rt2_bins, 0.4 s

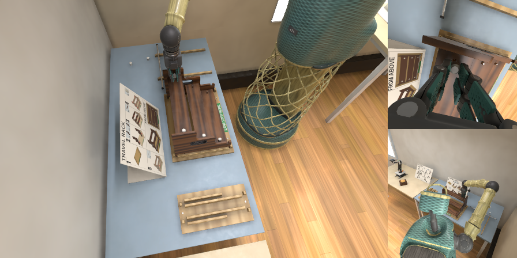R 827 -123 241, 0 0 -100, -94 34 0, 17. Base. Camera 1127 600 1059, -24 -43 -87, -87 50 0

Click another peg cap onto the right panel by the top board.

0 128 127 126 128 128 128 240 128 128 128
